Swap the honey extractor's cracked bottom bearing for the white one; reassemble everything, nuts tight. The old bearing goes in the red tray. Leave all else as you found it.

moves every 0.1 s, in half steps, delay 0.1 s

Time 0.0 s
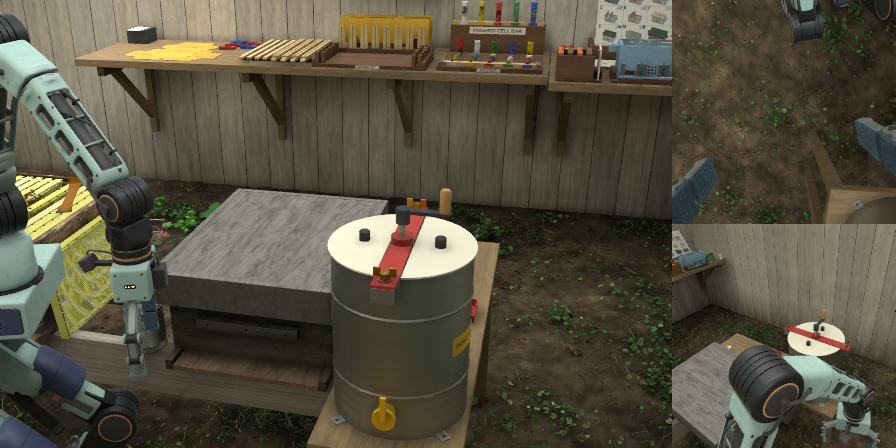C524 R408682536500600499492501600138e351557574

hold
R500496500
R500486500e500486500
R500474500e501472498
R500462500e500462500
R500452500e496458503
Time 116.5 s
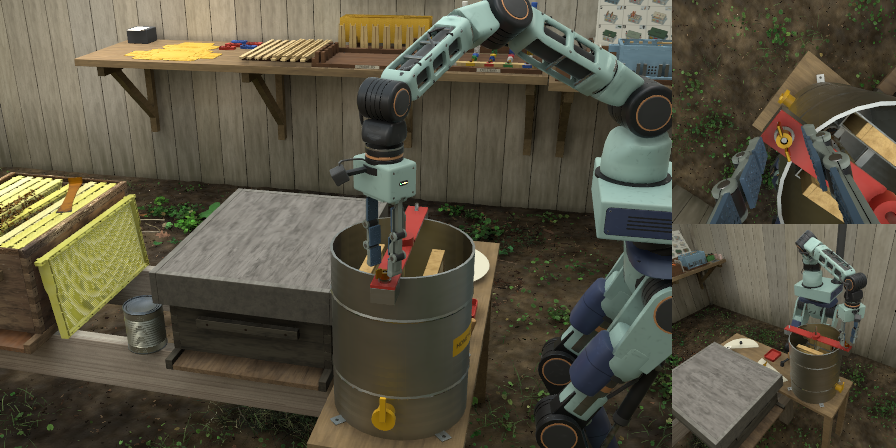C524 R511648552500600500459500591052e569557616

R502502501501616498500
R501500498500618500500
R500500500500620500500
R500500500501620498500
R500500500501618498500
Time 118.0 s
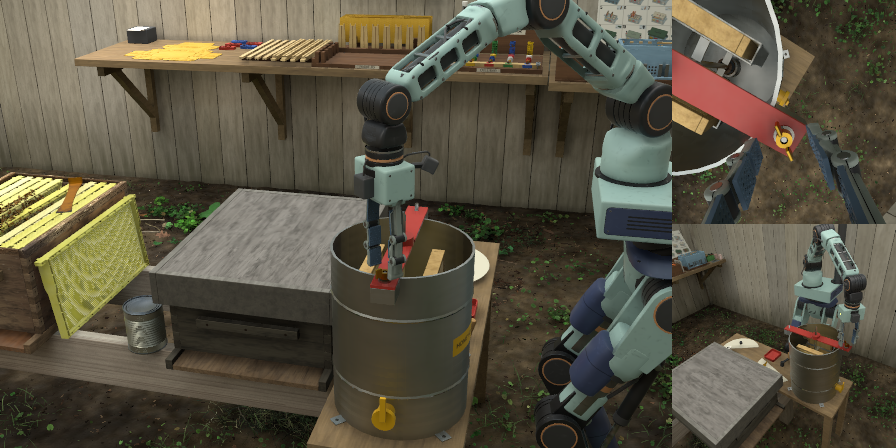C524 R511648552500600500530500405052e580549597

R499500502502618501500
R500500500500618500500
R502500501500618500500
R500500500502618501500
R500502500503620499500
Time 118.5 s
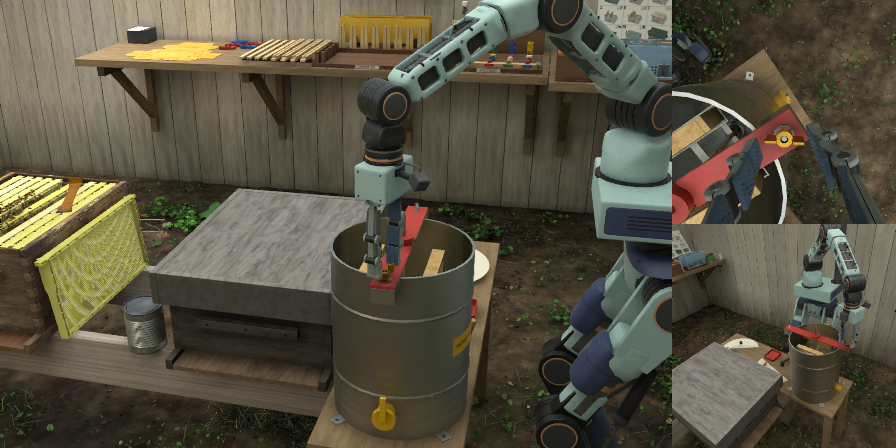C524 R512648552500600500427500431052e584548590

R500502500501618498500
R499500502500618500490
R500500500502620501500
R500500500502620501472
R500502500502618501500
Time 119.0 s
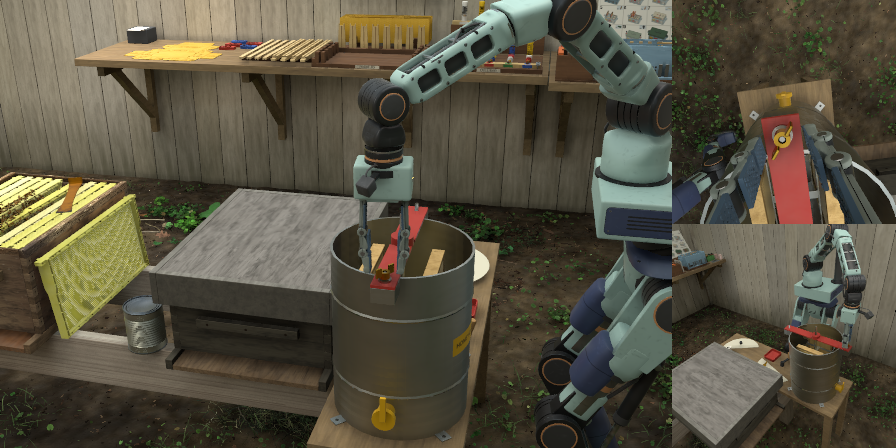C524 R511648552500600500411500546025e588550584

R500502500500610500468
R500500500500570500500
hold
hold
hold
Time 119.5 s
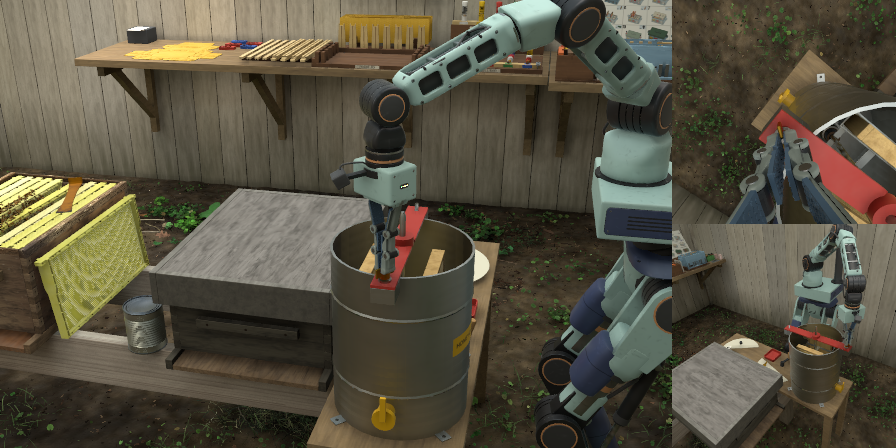C524 R512648552500600500438500578003e590551580

hold
R498498504502492501500
R498498504500450500500
R498496504500404500500
R498496504500382500500
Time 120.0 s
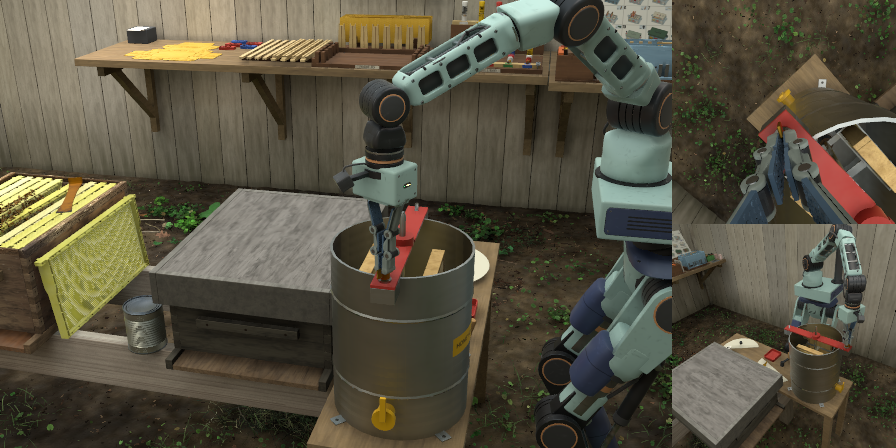C524 R512648552500600500415500552003e588550582

R498496504499378502500
R498496504498378499500
R498496504498378499500
R498496504498378499500
R498494504497380501500
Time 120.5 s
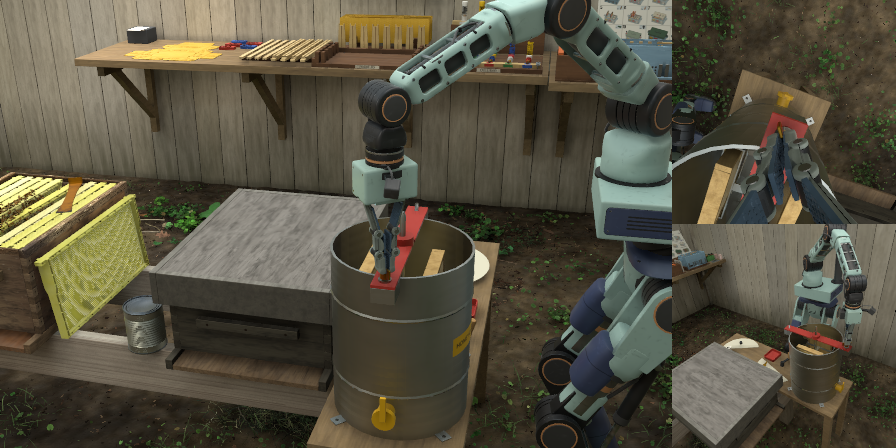C524 R512648552500600501416500445003e585549589

R498494504498380499500
R496494503498378499500
R497494501498378499500
R497494501498378499500
R497494501498378499500
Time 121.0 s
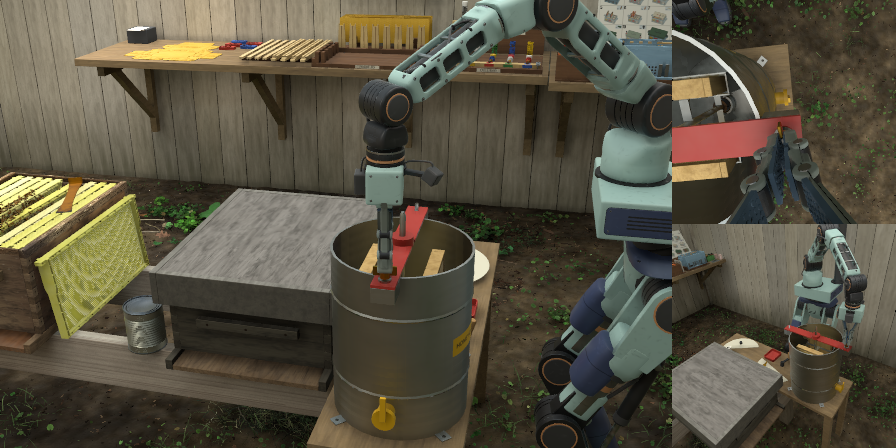C524 R512648552499600501513501401003e581548596

R497494501498378499500
R497494501498378499500
R497494501498380499500
R497494501497380501500
R498494499499380502500
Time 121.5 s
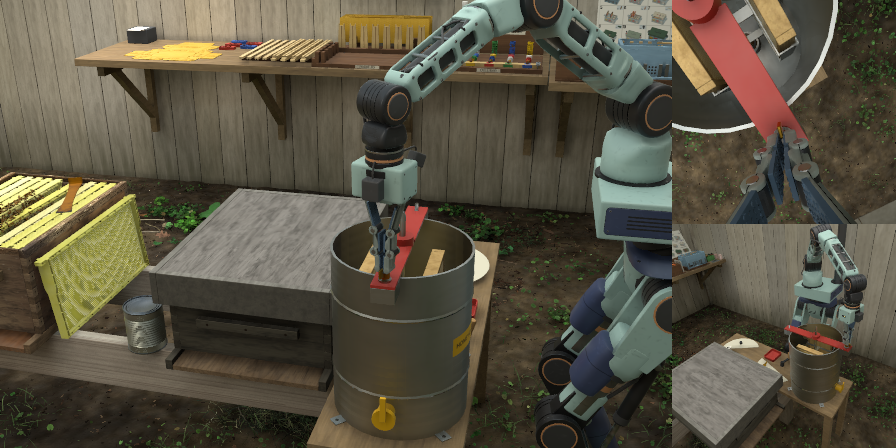C524 R512648552500600500595500469003e577550603

R498492499499380502500
R498492499497380501500
R498492499497382501500
R498492499497380501500
R498492499496380500500
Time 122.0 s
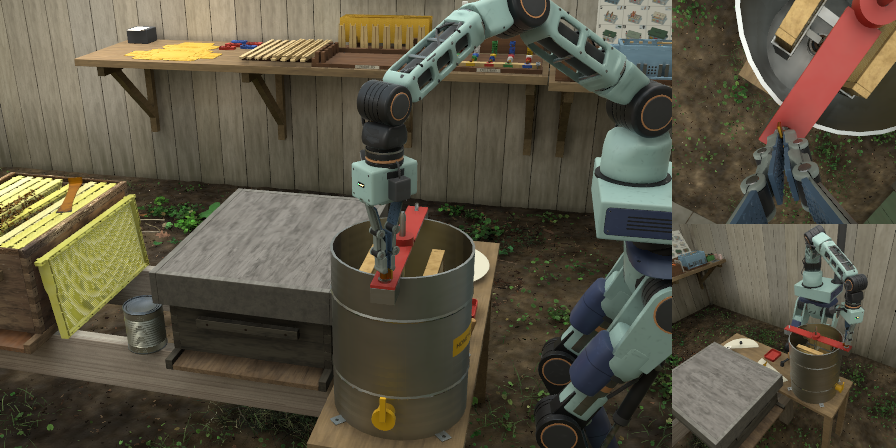C524 R512649552500600501560499580003e573553609

R498492499496380500500
R498492499497382501500
R498492499497382501500
R498490499497382501500
R498490499497388501500
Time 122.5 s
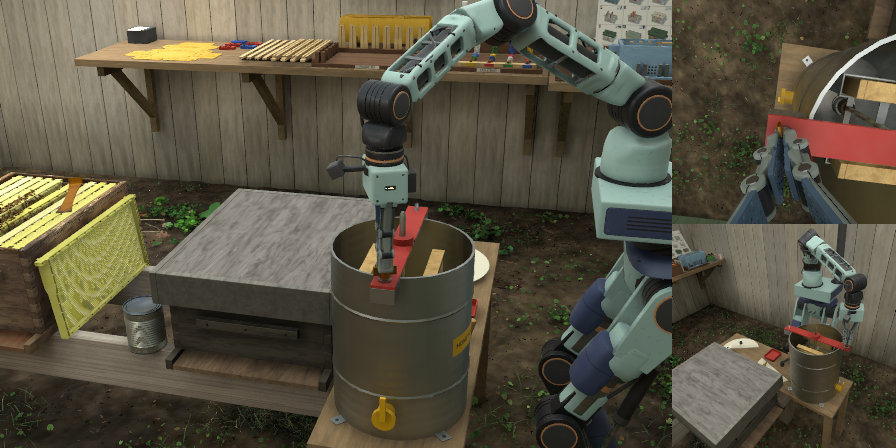C524 R512649552500600501465500594003e569557615

R498490499497428501500
hold
hold
hold
R498490499499500502536
